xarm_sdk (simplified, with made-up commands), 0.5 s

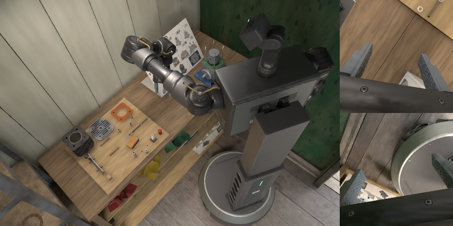R 108 -322 538, 0 0 -100, -97 26 0, 110. L 421 344 1007, -32 21 -92, 64 77 -5, 76. Base. Camera -522 481 2332, 52 -8 -85, -30 -95 -9
right.set_servo_cartesian([108.2, -322.5, 537.8, 180.0, -0.1, -105.0])
right.set_gripper_position(850)
left.set_servo_cartesian([421.4, 344.4, 1007.1, -176.7, -22.3, 138.9])
left.set_gripper_position(586)
base.move(0.0, 0.0, 0.0)

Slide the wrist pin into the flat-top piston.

right.set_servo_cartesian([107.8, -322.4, 537.9, 180.0, -0.1, -105.0])
left.set_servo_cartesian([421.1, 344.3, 1007.3, -176.8, -22.2, 138.9])
base.move(0.0, 0.0, 12.4)
